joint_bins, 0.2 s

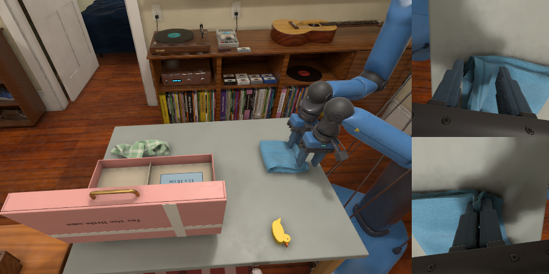R joints -25 -10 116 -1 -93 -64, 386 -75 24, 21 7 -98, -98 2 -20, 8. L joints -32 -3 114 -1 -104 -60, 379 34 45, 10 -4 -99, 99 -2 10, 45. Torso joints 671. Base. Camera 755 544 662, -4 -74 -68, -100 7 -2

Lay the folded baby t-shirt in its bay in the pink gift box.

128 128 128 128 128 128 18 128 128 128 128 128 128 121 128 128 128 128
